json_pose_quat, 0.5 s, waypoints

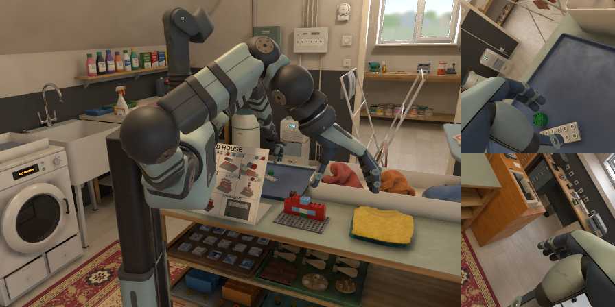R 435 -355 442, 0 0 -100, 100 0 0, 81, tips 13 -10 103, 18 89 104, 3 90 105, -11 90 102. L 328 681 117, -2 -1 -100, -39 -92 1, 44, tips 12 -11 104, 19 -67 105, 5 -68 106, -8 -34 55. Base. Camera 311 -975 701, -12 94 -31, 99 12 -2
{"right": {"position": [0.435, -0.355, 0.442], "rotation": [0.000, -0.707, -0.707, 0.001], "gripper": 0.081, "thumb": [0.013, -0.010, 0.103], "index": [0.018, 0.089, 0.104], "middle": [0.003, 0.090, 0.105], "ring": [-0.011, 0.090, 0.102]}, "left": {"position": [0.328, 0.681, 0.117], "rotation": [0.006, 0.980, -0.201, -0.008], "gripper": 0.044, "thumb": [0.012, -0.011, 0.104], "index": [0.019, -0.067, 0.105], "middle": [0.005, -0.068, 0.106], "ring": [-0.008, -0.034, 0.055]}, "base": [0.000, 0.000, 0.000]}

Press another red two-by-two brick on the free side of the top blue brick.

{"right": {"rotation": [0.001, -0.707, -0.707, 0.001]}, "left": {"position": [0.244, 0.764, 0.092], "rotation": [0.003, 0.979, -0.205, -0.006]}}
